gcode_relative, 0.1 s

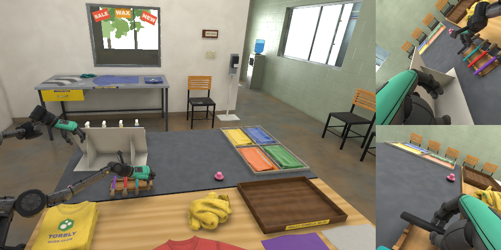R 827 -109 53, 34 26 -90, 93 -27 27, 10, tips 16 36 123, 24 61 125, 6 61 125, -10 42 56, -22 42 51. L 518 122 230, 23 9 -97, -94 27 -20, 38, tips 15 -20 125, 23 -74 125, 7 -73 125, -10 -40 66, -22 -39 60. Base. Camera 558 -1045 806, 43 80 -41, 89 -46 4

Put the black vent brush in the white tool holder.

T1 G91 G1 X0.2 Y-0.2 Z4.1 A0.0 B0.0 C0.0 S0.0
T2 G91 G1 X0.0 Y0.0 Z0.0 A0.0 B0.0 C0.0 S38.2
